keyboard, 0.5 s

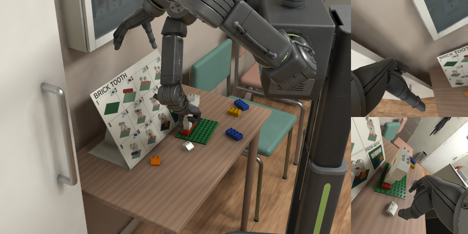R 49 956 1401, 1 100 1, 72 -1 70, 33, tips 13 8 105, 12 71 105, 5 36 62, -8 34 55, -18 32 49. L -106 539 1184, 0 100 0, 100 0 -9, 81, tips 13 10 103, 18 -89 104, 3 -90 105, -11 -90 102, -24 -88 86. Base. Camera 1058, 0 55 84, 100 0 0

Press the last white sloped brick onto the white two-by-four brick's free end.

R> f37 s1 q1 x1
